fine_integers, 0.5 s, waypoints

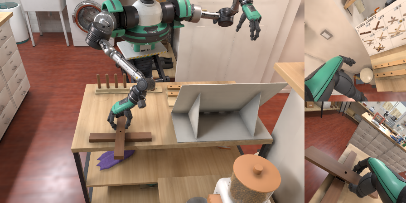R 600 -361 42, 7 -4 -100, -38 -92 1, 30, tips 15 25 124, 23 70 125, 6 70 125, -10 43 56, -22 41 51. L 466 359 300, 0 0 -100, -100 0 0, 96, tips 15 12 123, 23 -106 124, 6 -106 125, -10 -40 66, -22 -39 60. Base. Camera 1338 -581 757, -71 35 -61, 42 91 3
59987,-36137,4201,30586,-6043,1192,2987,1536,2525,12411,2275,7003,12510,574,7019,12482,-1009,4267,5561,-2188,4148,5064,46646,35933,29973,22184,-22186,37,9600,1506,1229,12299,2324,-10556,12428,612,-10618,12530,-976,-4038,6638,-2154,-3879,6021,0,0,0

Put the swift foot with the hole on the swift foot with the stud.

59989,-36155,2126,30597,-6017,1267,1465,1736,5825,11111,2177,5354,12018,605,5370,11884,-1059,4227,5603,-2141,4128,5087,46649,35947,29960,22199,-22194,18,9600,1502,1199,12308,2262,-10566,12423,544,-10620,12530,-978,-4043,6620,-2139,-3885,6051,12,-3,4
